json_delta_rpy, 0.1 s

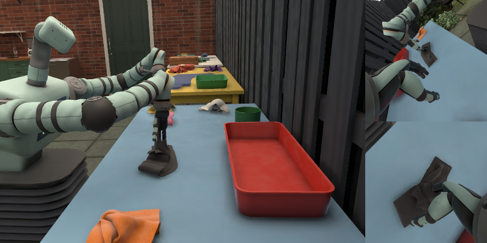R 550 -91 76, -10 -70 -71, 9 70 -71, 67, tips 13 0 105, 18 80 106, 3 79 106. L 511 254 152, 0 0 -100, -21 98 0, 50, tips 13 -8 105, 18 -71 105, 3 -71 105. Base. Camera 700 -1008 425, -6 96 -29, 100 5 -4

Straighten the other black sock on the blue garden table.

{"right": {"position": {"x": -0.6, "y": -0.5, "z": 1.9}, "rotation": {"roll": 3.4, "pitch": -0.5, "yaw": 0.5}, "grip": 0.88}}
